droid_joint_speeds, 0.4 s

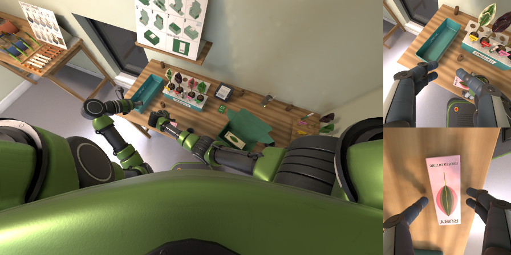R joints -54 26 54 -40 -68 -100, 460 187 28, 0 0 -100, -97 25 0, 73, tips 0 -46 145, 12 44 147, -12 44 147. L joints 34 -5 130 58 -107 69, 481 321 291, 64 0 -77, 0 -100 0, 34, tips 0 26 145, 12 -25 147, -12 -25 146. Torso joints 710. Base. Head 0 69. Camera 89 2 910, 36 0 -93, 0 -100 0

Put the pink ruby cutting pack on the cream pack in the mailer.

[0.00, 0.02, -0.07, -0.02, 0.04, 0.04, 0.42, 0.000, 0.000, 0.000, 0.000, 0.000, 0.000, 0.000, 0.000, 0.000, 0.00, 0.00, 0.00, 0.00, 0.00, 0.00, 0.73, 0.000, 0.000, 0.000, 0.000, 0.000, 0.000, 0.000, 0.000, 0.000, 0.000, 0.000, 0.000, 0.000, 0.00, 0.00]
